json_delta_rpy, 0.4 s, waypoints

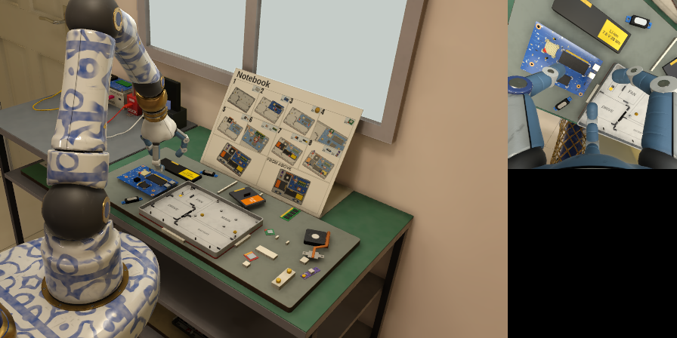R 492 236 113, 25 7 -97, 3 -100 -6, 67, tips 0 -49 147, 33 19 140, -33 19 140. Base. Camera -360 -677 812, 70 50 -50, 61 -79 7

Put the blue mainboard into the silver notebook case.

{"arm": {"position": {"x": -16.0, "y": 33.5, "z": -18.6}, "rotation": {"roll": -1.7, "pitch": 6.1, "yaw": -0.1}, "grip": 0.24, "thumb": {"thumb_x": 0.0, "thumb_y": 18.5, "thumb_z": -14.0}, "index": {"index_x": -15.1, "index_y": -8.5, "index_z": -7.8}, "middle": {"middle_x": 15.2, "middle_y": -8.5, "middle_z": -7.8}}}
